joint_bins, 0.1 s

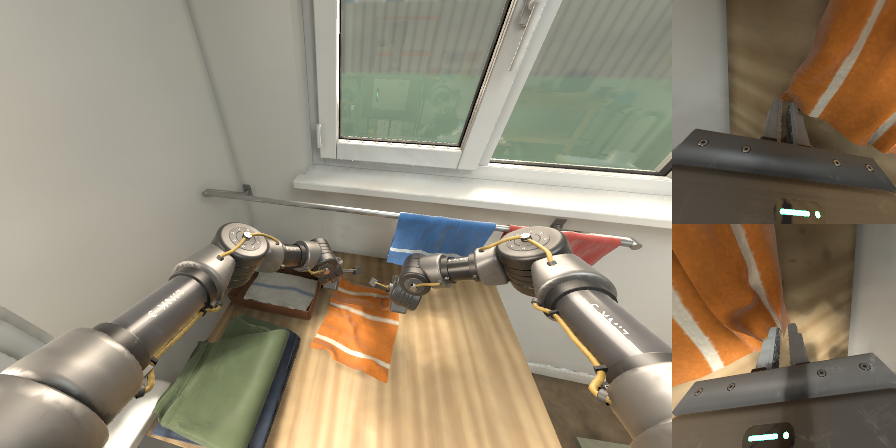R joints 79 17 -125 84 -43 -39 74, 615 -184 34, 53 -8 -84, 83 -14 54, 13. L joints 77 -2 -125 56 -35 -20 53, 686 32 37, 54 -9 -84, -83 13 -54, 9. Torso joints 796. Base. Head 3 39. Camera 136 4 743, 78 4 -63, 5 -100 0

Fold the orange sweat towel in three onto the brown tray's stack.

129 128 129 130 125 126 130 93 129 129 129 132 127 126 129 92 128 128 128 128 128 128
